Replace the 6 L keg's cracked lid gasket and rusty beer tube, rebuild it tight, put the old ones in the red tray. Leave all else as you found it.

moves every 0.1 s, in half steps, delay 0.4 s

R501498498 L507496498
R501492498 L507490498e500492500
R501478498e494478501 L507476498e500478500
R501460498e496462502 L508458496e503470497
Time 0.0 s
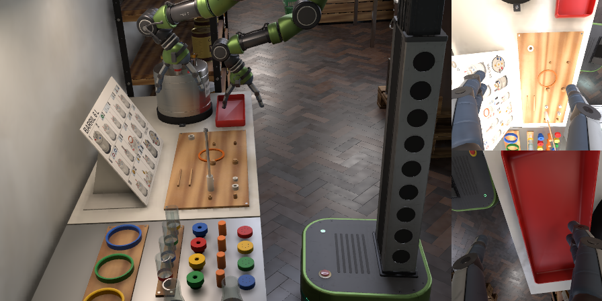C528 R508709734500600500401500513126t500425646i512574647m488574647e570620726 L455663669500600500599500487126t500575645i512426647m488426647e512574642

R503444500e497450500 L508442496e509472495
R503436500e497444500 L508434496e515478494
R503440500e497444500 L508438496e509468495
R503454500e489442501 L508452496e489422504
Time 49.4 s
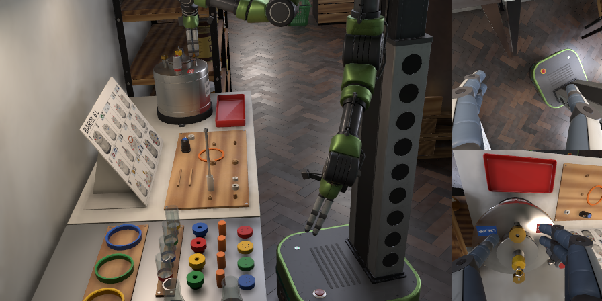C528 R463655741501599487511487401063t500448645i512528646m488527647e546612707 L556717555474594522535488593126t500575645i512426647m488426647e589614590

R501502511504494501500t500512500
R502502510506494499500t500501500i500499500m500499500
Rt500503499i500496499m500495499
R502500504t500504500i500499500m500499500
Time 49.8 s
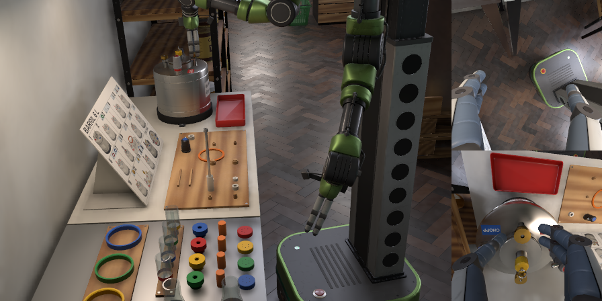C528 R463656743501600490514490401048t500462645i512527646m488527647e547612707 L556717555474594522535488593126t500575645i512426647m488426647e589614590

R503500503502498501500t500505500i500501500m500501500
Rt500504500
Ri500499500m500499500
Rt500505499i500495499m500495499
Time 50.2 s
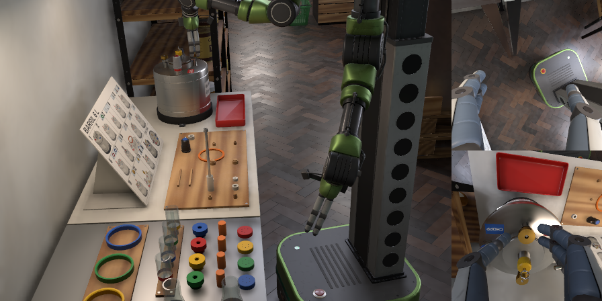C528 R463656744502600493517493402040t500467645i512525646m488524646e547612707 L556717555474594522535488593126t500575645i512426647m488426647e589614590

Rt500505500i500496500m500495500
Ri500496500m500495500
Rt500504501i500497501m500496501
Rt500504500i500496500m500496500
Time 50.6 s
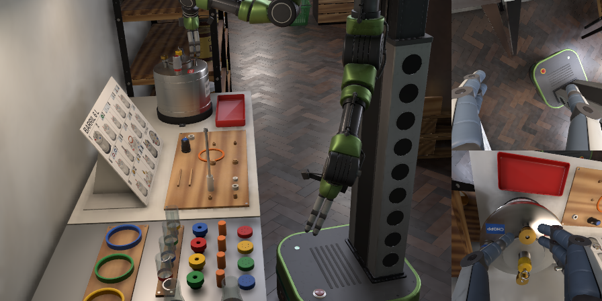C528 R463656744501600493517493402036t500472645i512525646m488525646e548612707 L556717555474594522535488593126t500575645i512426647m488426647e589614590

Rt500504500i500496500m500495500
Rt500505500i500495500m500495500
Rt500505500i500496500m500499500
Rt500499500i500496500
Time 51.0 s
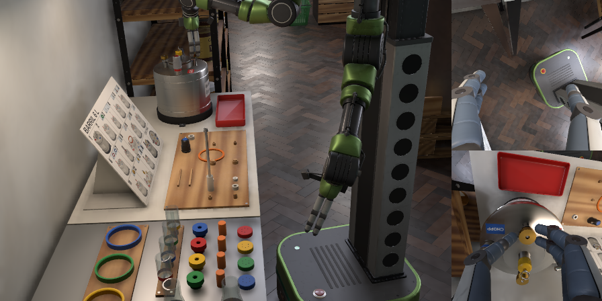C528 R463656744501600493517493402027t500476645i512521646m488520647e548612707 L556717555474594522535488593126t500575645i512426647m488426647e589614590

Rt500505498i500497499m500495498
Rt500510496i500494497m500490496
Ri500494497
Ri500494498
Rm500492498
hold
Ri500493498
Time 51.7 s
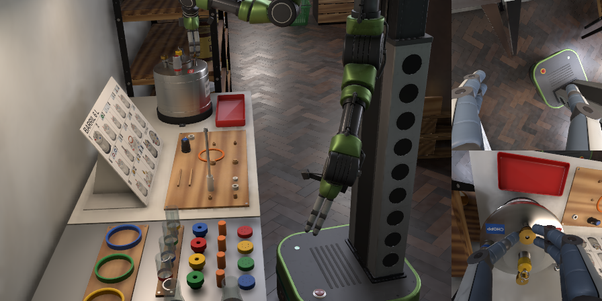C528 R463656744501600493517493402020t500480645i512517646m488517647e548612707 L556717555474594522535488593126t500575645i512426647m488426647e589614590

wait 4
R500498500
hold
hold
R500496500500488500500
R500494500500474500500
R500490500500462500500
R500486500500458500500
R502478501500456500500t500510497i500492497m500491497
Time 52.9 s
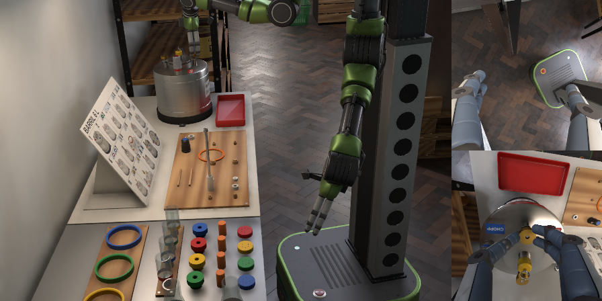C528 R463656744501600493519493402019t500481645i512517646m488516647e548612707 L556717555474594522535488593126t500575645i512426647m488426647e589614590

R503470500500458503500t500511496i500491497m500490496
R503476500499470502500t500508497i500494497m500493497
R503486500t500505499i500495499m500493498
R503496500500494500500t500504499i500496499m500496499
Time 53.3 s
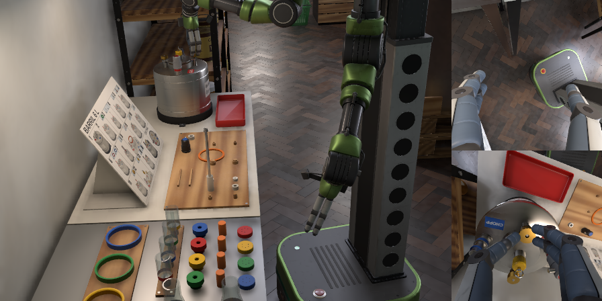C528 R463655745503600494540493408015t500483644i512515646m488515646e549612706 L556717555474594522535488593126t500575645i512426647m488426647e589614590

Rt500496504i500502503m500502503
Rt500497504i500501503m500501503
Ri500501503
Rt500502501i500497501m500497501
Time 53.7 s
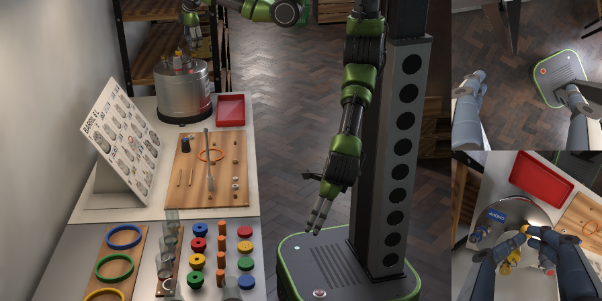C528 R463652744504600494551493414000t500492641i512508643m488506643e550613706 L556717555474594522535488593126t500575645i512426647m488426647e589614590

Rt500493500i500507500m500509500
Rt500484500i500516500m500518500
Rt500482500i500519500m500520500
hold
hold
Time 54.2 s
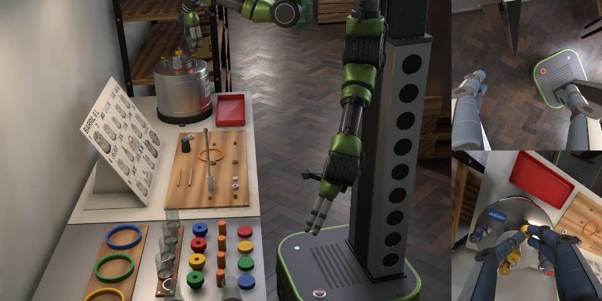C528 R463652744504600494552493415001t500490645i512508647m488507647e551613706 L556717555474594522535488593126t500575645i512426647m488426647e589614590

hold
hold
hold
R502496501500504500500
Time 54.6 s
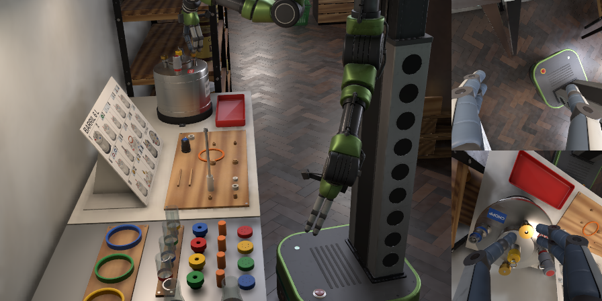C528 R463652744504600494551493415035t500473645i512525647m488525647e551613706 L556717555474594522535488593126t500575645i512426647m488426647e589614590

R502494501500512500500
R502494501500520500500
R503496500500528500500
R503498500500536500500
R503498500500542500500
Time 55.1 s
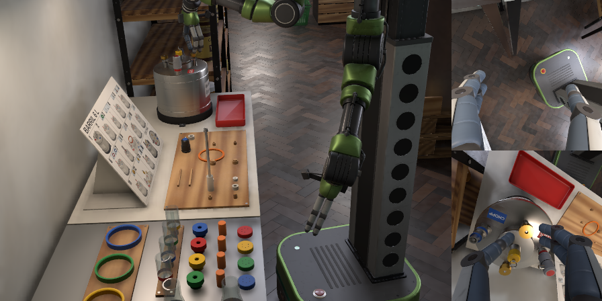C528 R463652744503600494550493413039t500471645i512528647m488528647e550613706 L556717555474594522535488593126t500575645i512426647m488426647e589614590

R503500500500546500500
R503500503500546500500
R504500501500546500500
R503500500500546500500
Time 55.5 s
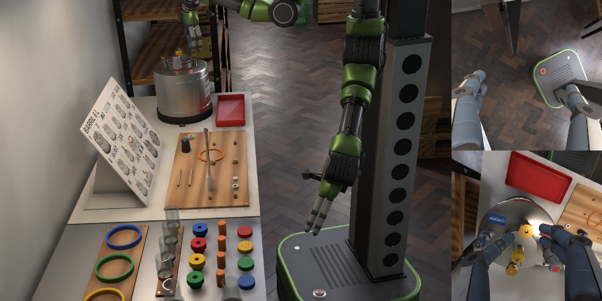C528 R463651744502600493533493406039t500471645i512528647m488528647e548612707 L556717555474594522535488593126t500575645i512426647m488426647e589614590

R503500500500546500500
R503500500500546500500
R503500500500546500500
R502500501500546500500
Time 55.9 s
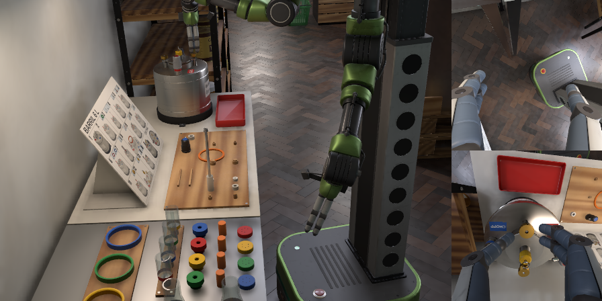C528 R463652745501600493511493401039t500471645i512528647m488528647e546612707 L556717555474594522535488593126t500575645i512426647m488426647e589614590

R502506501500542500500
R503514500498534499500
R503522500498522499500
R503526500500512500500
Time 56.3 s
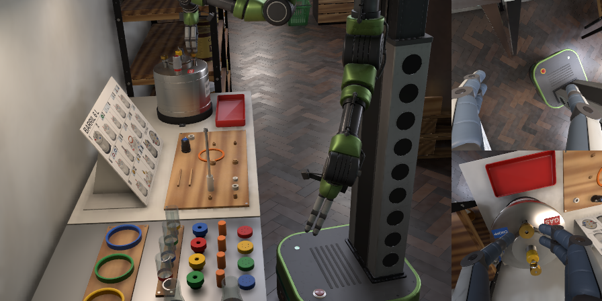C528 R463652744498600493482493402039t500471645i512528647m488528647e543611708 L556717555474594522535488593126t500575645i512426647m488426647e589614590

R503520500
R503512500500502500500
hold
hold
